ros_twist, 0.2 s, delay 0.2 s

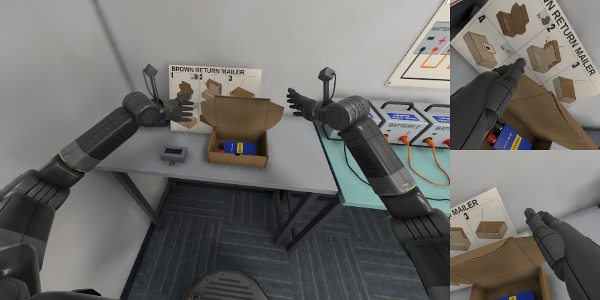R 611 -116 219, 25 82 -52, 93 -35 -11, 29, tips 55 104 74, 27 144 97, 4 153 102, -18 144 97, -40 123 86. L 601 151 221, 39 -88 -26, -74 -47 48, 29, tips 56 -104 74, 26 -141 101, 4 -154 102, -17 -145 98, -39 -121 88. Base. Camera 81 10 561, 68 8 -73, 11 -99 0

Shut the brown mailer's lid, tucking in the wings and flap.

right_twist: {linear: {x: 0.110, y: 0.005, z: -0.013}, angular: {x: 0.50, y: 0.31, z: -0.37}}
right_gripper: {position: 0.029}
right_thumb: {thumb_x: 0.000, thumb_y: 0.000, thumb_z: 0.000}
right_index: {index_x: 0.000, index_y: 0.000, index_z: 0.000}
right_middle: {middle_x: 0.000, middle_y: 0.000, middle_z: 0.000}
right_ring: {ring_x: 0.000, ring_y: 0.000, ring_z: 0.000}
right_little: {little_x: 0.000, little_y: 0.000, little_z: 0.000}
left_twist: {linear: {x: 0.121, y: -0.017, z: -0.014}, angular: {x: 0.00, y: 0.00, z: 0.00}}
left_gripper: {position: 0.029}
left_thumb: {thumb_x: 0.000, thumb_y: 0.000, thumb_z: 0.000}
left_index: {index_x: -0.001, index_y: -0.010, index_z: -0.010}
left_middle: {middle_x: 0.000, middle_y: 0.000, middle_z: 0.000}
left_ring: {ring_x: 0.000, ring_y: 0.000, ring_z: 0.000}
left_little: {little_x: 0.000, little_y: 0.000, little_z: 0.000}
cmd_vel: {linear: {x: 0.000, y: 0.000}, angular: {z: 0.00}}
